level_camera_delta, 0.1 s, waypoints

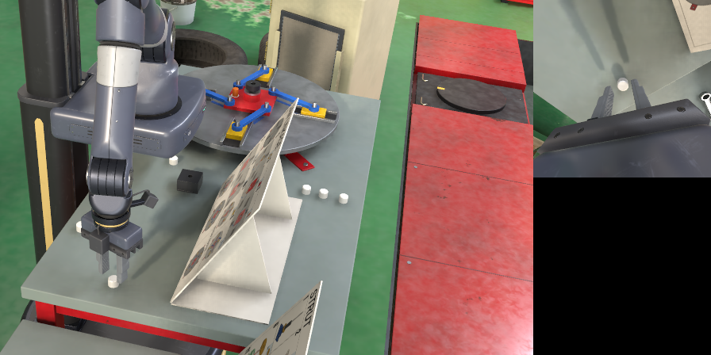R -205 977 1090, 0 100 0, 85 0 -52, 35. Base. Camera 1011, 5 56 83, 100 -9 0

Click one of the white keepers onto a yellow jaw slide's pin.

R501516500500500500500
